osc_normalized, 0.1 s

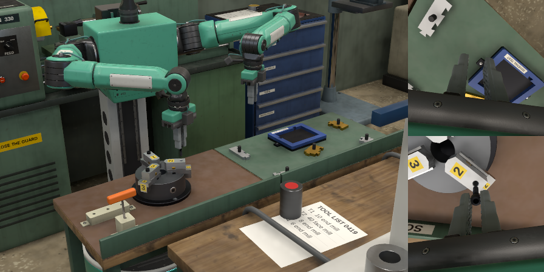R 680 -80 167, 0 0 -100, -43 91 0, 12. L 501 293 183, -1 0 -100, -59 81 0, 20. Camera 2175 -732 937, -82 40 -42, 45 89 -3

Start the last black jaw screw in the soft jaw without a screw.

[0.000, 0.000, -0.016, 0.000, 0.000, 0.000, 0.85, 0.000, 0.000, 0.000, 0.000, 0.000, 0.000, 0.64]
